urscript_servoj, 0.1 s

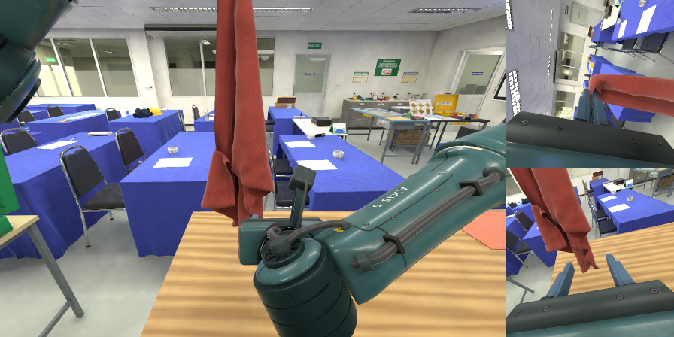R joints 115 19 -100 137 47 -103 116, 417 -40 1220, 91 -1 -41, 0 -100 2, 60. L joints 128 3 -61 51 43 -81 -49, 599 47 1641, 98 1 -19, -19 0 -98, 4. Torso joints 492. Base. Head 0 24. Camera 122 0 1455, 91 0 -41, 0 -100 0
servoj([2.0091, 0.3254, -1.7438, 2.3852, 0.8175, -1.7992, 2.0159]) # right
rq_move(117) # right
servoj([2.2283, 0.0542, -1.0704, 0.8912, 0.7464, -1.4105, -0.8569]) # left
rq_move(246) # left
set_torso([0.492])
set_base([0.000, 0.000, 0.0000])
set_head([0.0007, 0.4209])

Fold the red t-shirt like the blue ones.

servoj([2.0456, 0.1957, -1.8292, 2.2977, 0.6936, -1.8185, 2.0768]) # right
servoj([2.2246, 0.0581, -1.0714, 0.9028, 0.7429, -1.4099, -0.8505]) # left
rq_move(255) # left
set_torso([0.494])
